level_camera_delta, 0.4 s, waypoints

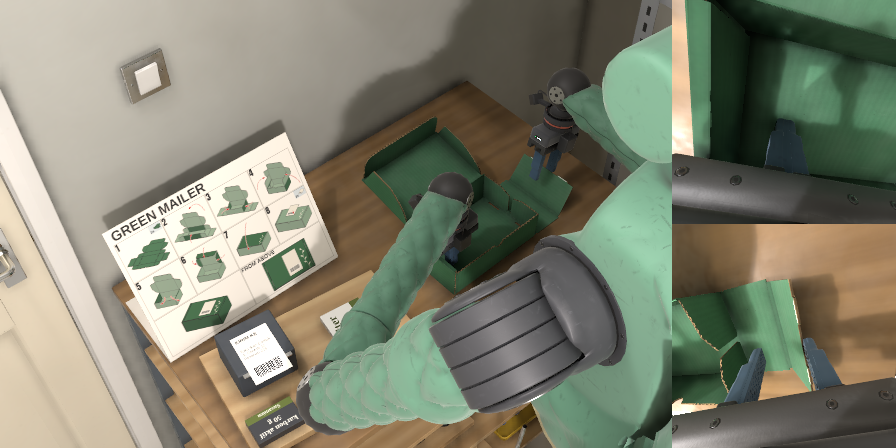R 358 1437 1383, -16 98 -13, 76 21 61, 45. L 144 1500 1197, 4 100 4, 79 -6 62, 0. Base. Camera 1515, -5 75 66, 100 7 0

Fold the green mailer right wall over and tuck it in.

R475500480497499504471 L502514498500500499501 B500500501
